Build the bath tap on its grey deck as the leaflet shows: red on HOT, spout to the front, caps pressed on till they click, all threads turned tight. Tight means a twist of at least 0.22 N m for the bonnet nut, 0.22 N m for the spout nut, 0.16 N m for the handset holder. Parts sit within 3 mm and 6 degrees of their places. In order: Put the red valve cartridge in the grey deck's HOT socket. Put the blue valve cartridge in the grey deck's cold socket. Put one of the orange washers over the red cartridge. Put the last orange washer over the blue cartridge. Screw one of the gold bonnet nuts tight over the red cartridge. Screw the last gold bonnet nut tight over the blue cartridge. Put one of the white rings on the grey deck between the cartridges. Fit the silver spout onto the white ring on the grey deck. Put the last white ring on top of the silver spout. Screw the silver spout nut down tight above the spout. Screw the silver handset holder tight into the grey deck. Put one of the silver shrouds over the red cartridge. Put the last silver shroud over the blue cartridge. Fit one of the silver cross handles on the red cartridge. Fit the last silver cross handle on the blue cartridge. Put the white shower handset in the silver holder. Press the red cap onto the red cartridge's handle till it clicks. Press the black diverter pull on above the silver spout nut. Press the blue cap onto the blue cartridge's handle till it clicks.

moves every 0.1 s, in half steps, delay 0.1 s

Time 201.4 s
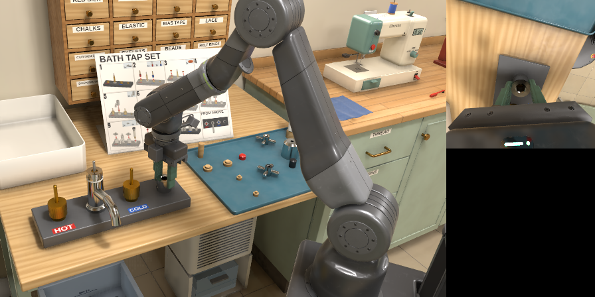C531 R479675494500600500576500434036e527549451

R501498498500608500500
R501498498500608500500
R501498498500598500500
R501498498500560500500
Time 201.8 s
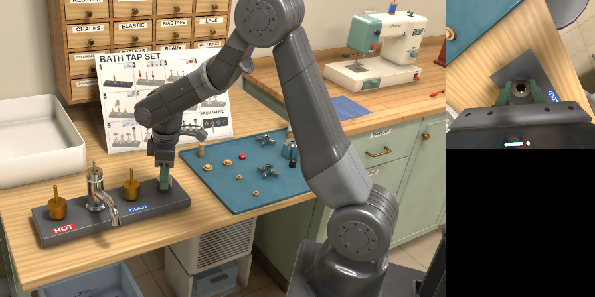C531 R479675494500600500495500400036e527549451

R501498498500522500500
hold
hold
R500500500500500500510
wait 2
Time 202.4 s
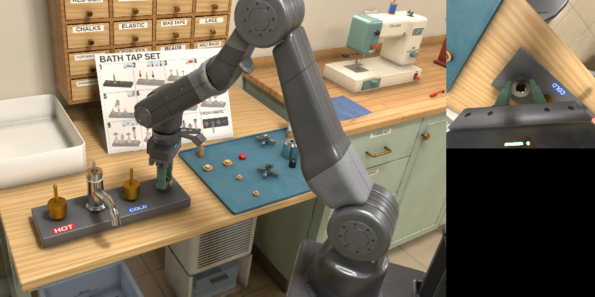C531 R479675494500600500477500403036e527549451

hold
hold
R504498498
R504498498502492501500
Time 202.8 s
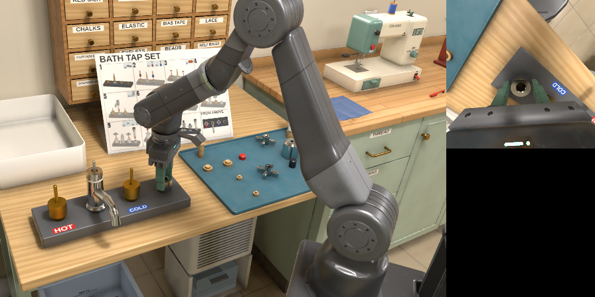C531 R479675494500600500477500403046e527549451

R501498498502456501500
R500498500500418500500
R500498500500400500500
R501498498500398500500
